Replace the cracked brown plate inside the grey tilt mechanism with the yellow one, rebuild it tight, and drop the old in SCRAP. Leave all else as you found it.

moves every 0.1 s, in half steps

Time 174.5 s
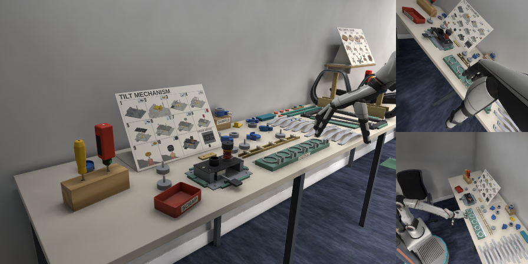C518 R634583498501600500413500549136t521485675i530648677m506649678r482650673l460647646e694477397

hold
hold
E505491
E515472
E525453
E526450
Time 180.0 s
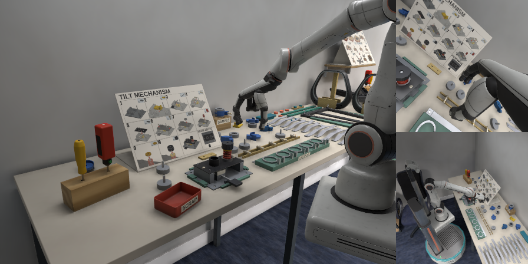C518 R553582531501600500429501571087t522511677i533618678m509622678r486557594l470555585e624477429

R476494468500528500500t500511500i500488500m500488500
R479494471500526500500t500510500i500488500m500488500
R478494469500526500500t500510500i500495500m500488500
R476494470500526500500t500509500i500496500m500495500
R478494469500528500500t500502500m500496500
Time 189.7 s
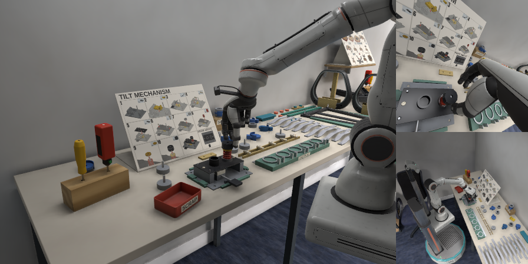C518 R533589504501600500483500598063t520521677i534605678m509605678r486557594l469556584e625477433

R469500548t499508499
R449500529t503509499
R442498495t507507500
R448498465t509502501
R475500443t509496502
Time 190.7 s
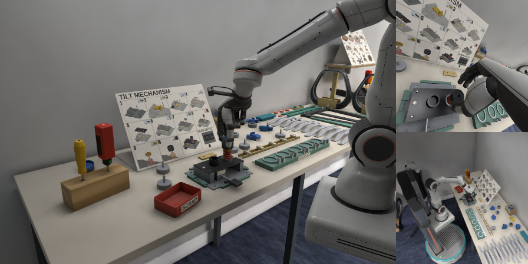C518 R529589499500600501483499599061t527522677i534604678m509605678r486557594l469556584e624477433

R529500551t493502500
R500500557t495506500
R469500548t498509499
R450500527t502510499
R442498495t507508500
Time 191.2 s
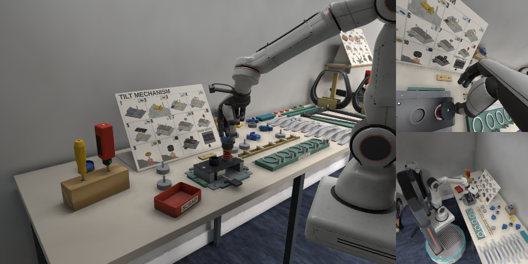C518 R527589511501600499482501598054t512529676i534604678m509605678r486557594l469556584e618477436

R448498465t510502501
R475500443t510496501
R502502436t506491501
R534502447t501488502
R554502464t496488502
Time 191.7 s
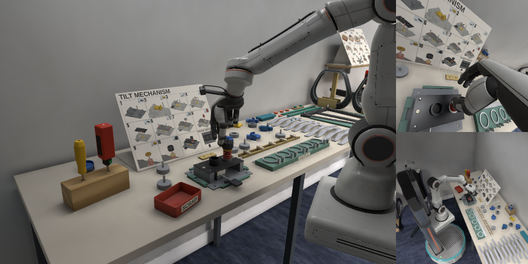C518 R523588500501600501483499599050t530533676i534604678m509605678r486557594l469556584e619477435

R540502483t492491501
Rt491497500
R504500499t493500499
Rt496501500
R503500497t499503500
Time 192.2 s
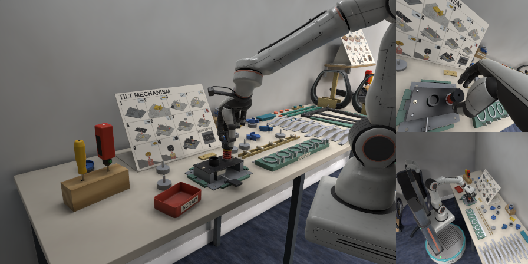C518 R528589498501600500483500598059t519524677i534604678m509605678r486557594l469556584e624477433

R503500487t502504500
R505502481
R504502486
hold
hold
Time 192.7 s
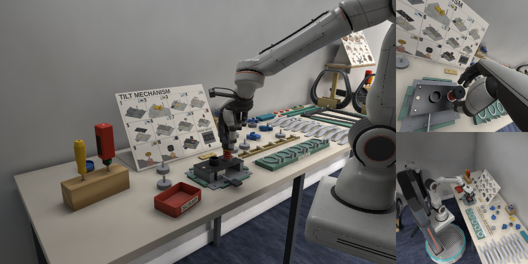C518 R528589495501600501483500598055t521528677i534604678m509605678r486557594l469556584e625477433

hold
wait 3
R498498510
R501496520
R518496532
R534496539
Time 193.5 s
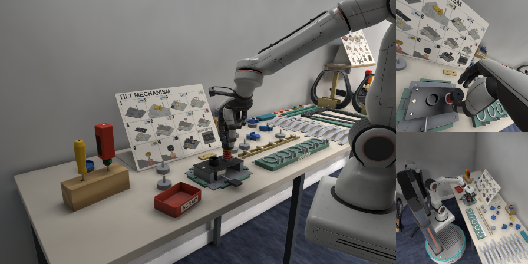C518 R529589499501600500482500598058t522525677i534604678m509605678r486557594l469556584e624477433

R524498552t500504500
R501498561t500507499
R469498548t502508499
R447498527t505508499
R441498497t507505500
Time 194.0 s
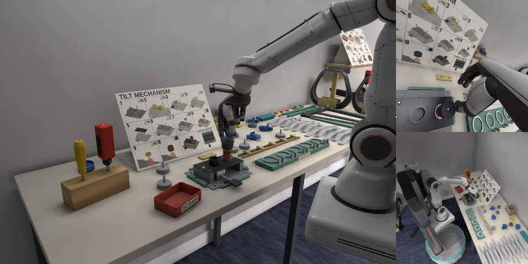C518 R527588511501600500482501598050t516533675i534604678m509605678r486557594l469556584e618477436

R448500467t508499501
R473502445t507494502
R502502436501502502500t504490502
R535500448t500488502
R556500470t496489501
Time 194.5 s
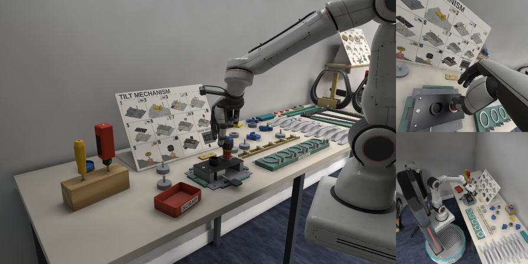C518 R523588499501600501483499599051t530532677i534604678m509605678r486557594l469556584e619477435

R561500502t493492500
R551500531t492497500
R527500553t492502500
R499498560t495505500
R468498546t499506499
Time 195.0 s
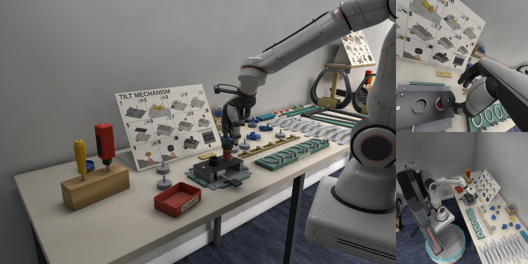C518 R532588507501600500483500598060t517523677i534604678m509605678r486557594l469556584e624477433

R449500526t502506499
R444500494t505504500
R448500465t508499501
R473502442t508493502
R504504435t504489502
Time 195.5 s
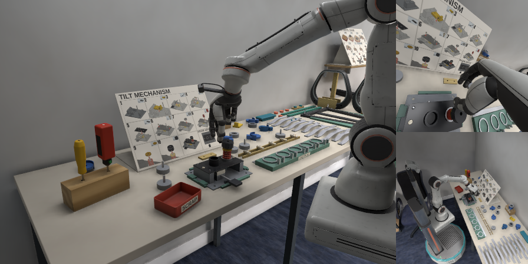C518 R520588505501600500483500599047t525536676i534604678m509605678r486557594l469556584e615478437

R537502447t499489501
R552500466t496494500
R541502475t495498500
R518504478t496501500
R506502485t498503500
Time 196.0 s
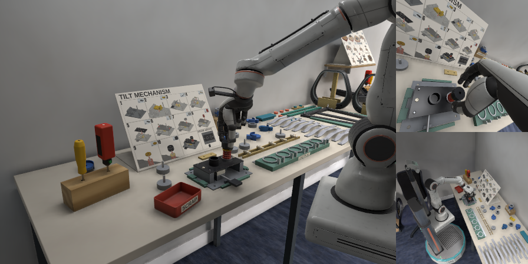C518 R528589495500600501483499599058t522525677i534604678m509605678r486557594l469556584e625477433

hold
hold
R500500500t500504500i500497500m500498501
Rt500506500i500494500m500496501
Rm500495500
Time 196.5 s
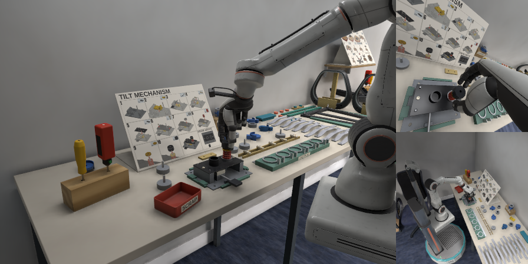C518 R528589495501600500483500599050t521531677i534602678m509603678r486557594l469556584e625477433

Rt500505500i500494500m500494500
Rt500505500i500494500m500494500
Rt500505500i500494500m500494500
Rt500505500i500499500m500494500
Rt500501499i499498499m500499499
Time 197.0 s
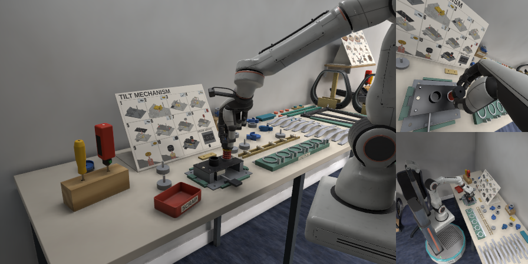C518 R528589495501600500483500599037t521537677i534595679m509595679r486557594l469556584e625477433

Rt501507498i499495498m500497498r500500499l501500499
Rt501512497i499492498m500495497r500500496l501500496
Ri499493499
Rm500495499r500500496l501501496
Rr500500496l501501496
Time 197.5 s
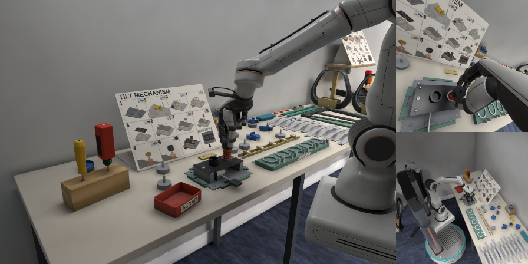C518 R528589495501600500483500599035t521538677i534594678m509594678r486557590l470556580e625477433

Rr500500496
Rt501512497i499493498r500501496l500501497
Rm500494498r499501496l500501497
R502496499r499501496l500501497
R502494499i499492498r499501496l500501497
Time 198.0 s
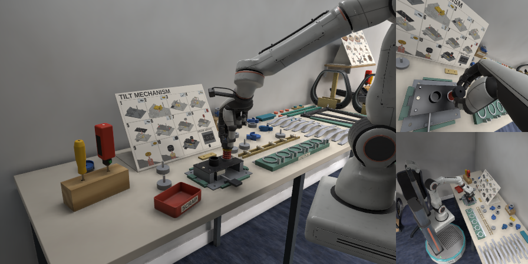C518 R528589495501600501483500599035t522538676i534594678m509594678r486558583l470558575e625477433

R500492500t500512497l500501497
R500490500r500502498
R500490500t501513497
R502492499
Rr499502499
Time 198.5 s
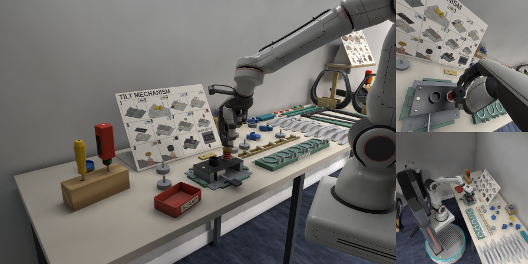C518 R528587494501600501483500599035t521538676i534594678m509594678r486560580l469559572e626477433

hold
R501498502t501514497i499491498m499492497
hold
hold
Rm500493498
hold
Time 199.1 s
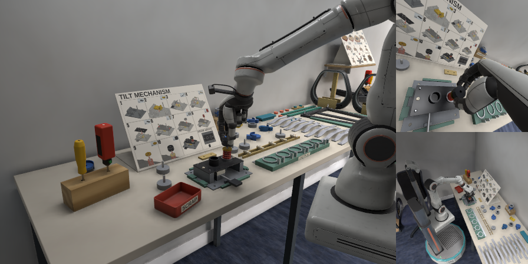C518 R528587495501600500483500599035t521538676i534593678m508594678r485561580l469559572e626477433

hold
R502494499
R502486499
R500476497
R494468492500498500500
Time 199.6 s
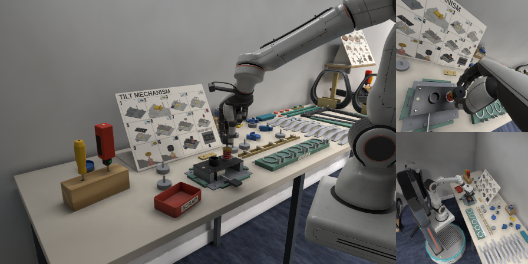C518 R528584494501600501483500599035t521538676i534593678m509594678r485561580l469559572e627477432

R481468479500496500500
R470474465500496500500
R454490447500494500500
R440506432498494501500
R431518424497494500500
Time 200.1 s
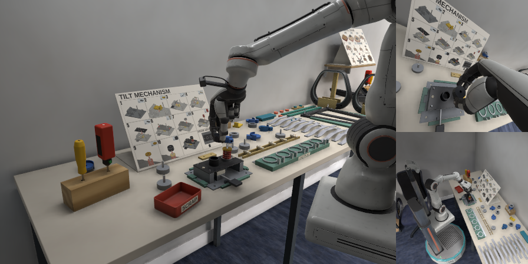C518 R518580483500600501479499598035t521538676i534593678m509594678r485561580l469559572e623477434

R429522421497492500500
R428524417498492501500
R429524418498492501500
R429524421498492501500
R429524421496492501500t502515497
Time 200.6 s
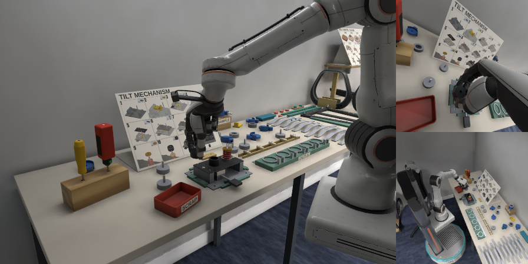C518 R498586461501600501472499596035t521538676i534593678m509594678r485561580l469559572e605479433

R429524418497492503500
R430524420497494503500
R430522420497494503500
R429522421497492503500
R429522421498492501500
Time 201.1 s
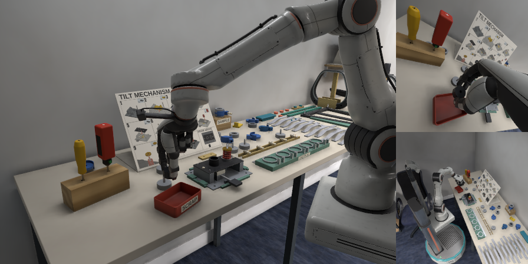C518 R478592439501600500466500594035t521538677i534593678m509594678r485561580l469559572e586485427

R429524421498492501500
R434526425497492503500
R439530431497492503500
R452538446497494503500
R463548461498494504500
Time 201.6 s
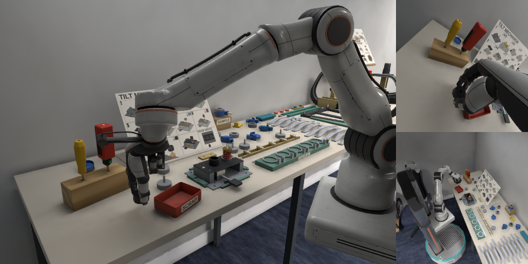C518 R461601419502600500461501592035t521538677i534593678m509594678r485561580l469559572e569497418

R480554478
R492552491498496501500
R499538498
R501522502
R503510503
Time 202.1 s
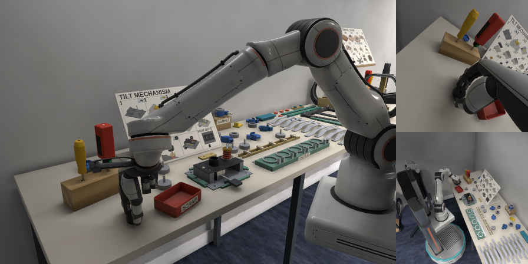C518 R458613416501600500458501591034t521538677i534593678m509594678r485561580l469559572e563502416

R503504503
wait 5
Rt501508498i499496499m500497499
R501502502t500501500i500499500m500499500
Rt500499500i500501500m500501500
Rt500499500i500502500m500502500
